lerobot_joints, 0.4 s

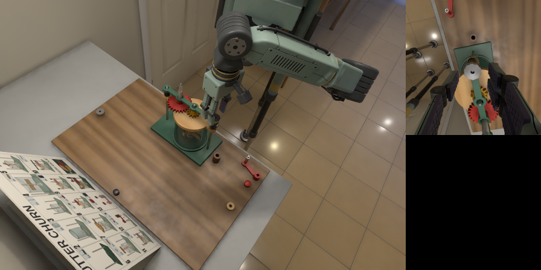R joints -61 109 57 118 -124 -108 51, 568 -21 233, 0 0 -100, 88 -48 0, 44. Torso joints 618. Base. Camera 1025 50 807, -54 -11 -84, -36 93 11
{"j1.pos": -61.2, "j2.pos": 108.9, "j3.pos": 57.2, "j4.pos": 117.9, "j5.pos": -123.6, "j6.pos": -107.8, "j7.pos": 50.9, "grip.pos": 37, "t1.pos": 618.4, "forward.pos": 0.0, "left.pos": 0.0, "turn_left.pos": 0.0}

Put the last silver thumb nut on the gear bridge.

{"j1.pos": -53.9, "j2.pos": 118.8, "j3.pos": 59.0, "j4.pos": 110.6, "j5.pos": -129.2, "j6.pos": -104.9, "j7.pos": 30.6, "grip.pos": 37, "t1.pos": 618.6, "forward.pos": 0.0, "left.pos": 0.0, "turn_left.pos": 0.0}
